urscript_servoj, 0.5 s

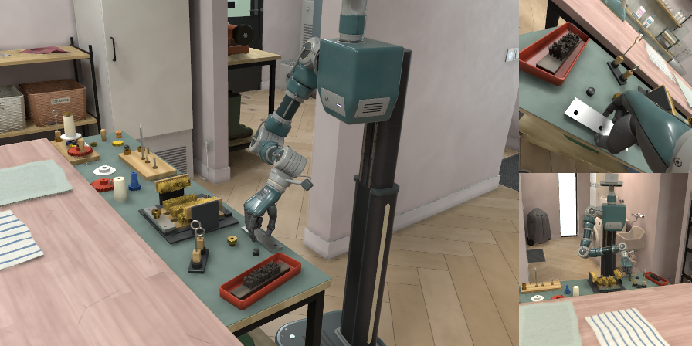R joints 25 13 -75 112 -6 -88 65, 368 121 15, 1 1 -100, 98 22 1, 21, tips 15 21 124, 15 69 125, 6 44 73, -10 40 65, -21 39 59. Torso joints 810. Camera 838 1241 728, -35 -85 -40, -93 37 2
servoj([0.4358, 0.2352, -1.3060, 1.9517, -0.1065, -1.5381, 1.1281])
rq_move(199)
set_thumb([0.015, 0.021, 0.124])
set_index([0.015, 0.069, 0.125])
set_middle([0.006, 0.044, 0.073])
set_ring([-0.010, 0.040, 0.065])
set_little([-0.021, 0.039, 0.059])
set_torso([0.810])

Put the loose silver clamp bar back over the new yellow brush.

servoj([0.4461, 0.2372, -1.2903, 1.9947, -0.0936, -1.5797, 1.1109])
rq_move(241)
set_thumb([0.016, 0.032, 0.122])
set_index([0.016, 0.059, 0.122])
set_middle([0.006, 0.044, 0.067])
set_ring([-0.010, 0.040, 0.059])
set_little([-0.020, 0.039, 0.055])
